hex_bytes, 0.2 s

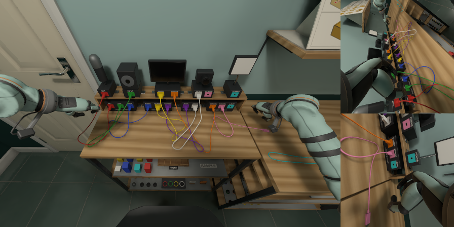R 419 447 381, 40 90 17, -39 0 92, 12, tips 15 22 91, 14 57 91, 5 36 62. L -292 339 298, -17 90 40, -93 -1 -37, 10, tips 14 -23 90, 15 -56 91, 6 -37 62. Base. Head 0 41. Camera 1365, 0 75 66, 100 0 0

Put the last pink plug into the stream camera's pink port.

7607688659257EFA46DBC800800800800800800800800800800800800800800800DDF800800800800800800800800800800800800800800
